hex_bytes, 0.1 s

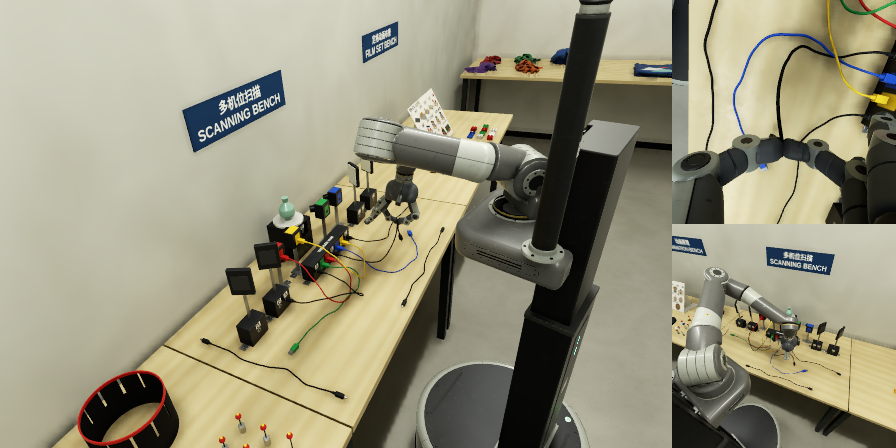R 156 822 1315, -13 99 4, -94 -14 31, 0, tips 0 -13 158, 30 103 173, 0 7 161, -30 94 177. Base. Camera 956, -4 52 85, 100 8 0

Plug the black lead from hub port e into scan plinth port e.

8877DD8D27C07FD7F9FFF800800800800800800800800800800800800800800800
